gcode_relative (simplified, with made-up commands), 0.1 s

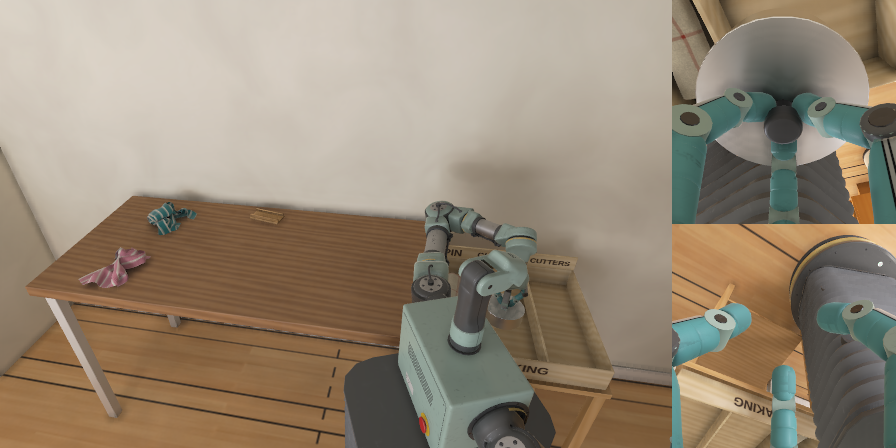R 365 -290 1041, -1 0 -100, -94 35 1, 49, tips 0 -32 146, 28 16 147, -28 16 146. L 339 305 929, 2 0 -100, 98 -18 2, 12, tips 0 15 145, 13 -7 145, -11 -7 145. Base. Camera -341 -551 1880, 15 82 -55, 98 -19 -2

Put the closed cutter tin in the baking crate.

T2 G91 G1 X12.1 Y-2.3 Z-1.9 A0.0 B0.0 C0.0 S0.0
